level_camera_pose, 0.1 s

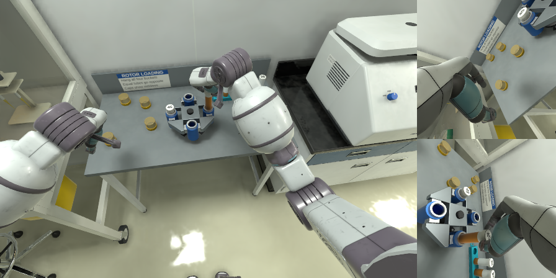R -3 521 587, 20 88 44, -88 -3 47, 14, tips 22 34 153, 23 82 154, 9 55 79. L -383 532 365, -42 91 -1, 6 1 -100, 41, tips 21 -16 153, 21 -100 155, 8 -55 93. Base. Camera 1499, 0 83 56, 100 0 0
R499630397520588544412497547014t500500500i500500500m500500500 L404633341458591499506501400041t500500500i500500500m500500500 B500500500

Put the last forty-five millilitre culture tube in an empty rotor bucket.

R499637397520587544412497547000t502515496i502485496 Lt500500501i500501500
